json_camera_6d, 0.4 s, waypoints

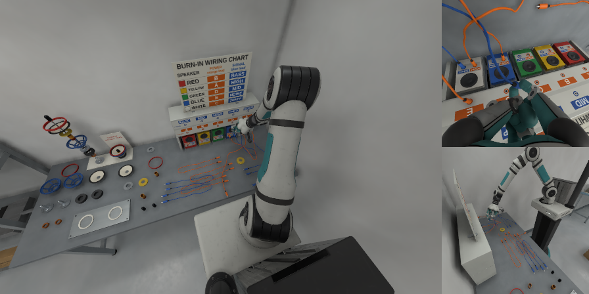R 103 -110 981, -43 18 89, -65 -74 -17, 24, tips 0 35 65, -14 13 85, 13 5 142, -8 6 141, 15 3 79. Base. Camera 919, 0 -61 -80
{"arm": {"position": [0.103, -0.110, 0.981], "rotation": [-0.625, 0.651, -0.431, -0.654, -0.738, -0.166], "gripper": 0.024, "thumb": [0.000, 0.035, 0.065], "index": [-0.014, 0.013, 0.085], "middle": [0.013, 0.005, 0.142], "ring": [-0.008, 0.006, 0.141], "little": [0.015, 0.003, 0.079]}, "base": [0.000, 0.000, 0.000]}

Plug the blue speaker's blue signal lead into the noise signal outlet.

{"arm": {"position": [0.176, -0.158, 0.963], "rotation": [-0.857, 0.442, -0.263, -0.437, -0.896, -0.081], "gripper": 0.009, "thumb": [0.000, 0.032, 0.092], "index": [0.006, -0.002, 0.024], "middle": [0.002, 0.003, 0.138], "ring": [0.005, 0.001, 0.133], "little": [-0.005, 0.005, 0.020]}, "base": [0.000, 0.000, 0.000]}
